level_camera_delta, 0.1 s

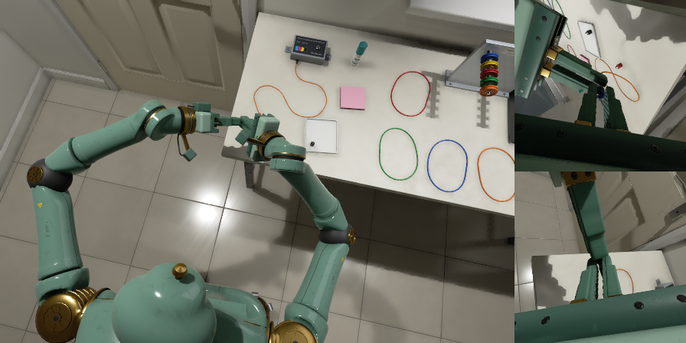R -27 796 373, -49 54 68, 22 -68 70, 8. L -54 785 372, 83 50 23, -55 71 44, 11. Camera 917, 1 96 28, 100 -1 0

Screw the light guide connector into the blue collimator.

R500499501490494497497 L500501500549529514489
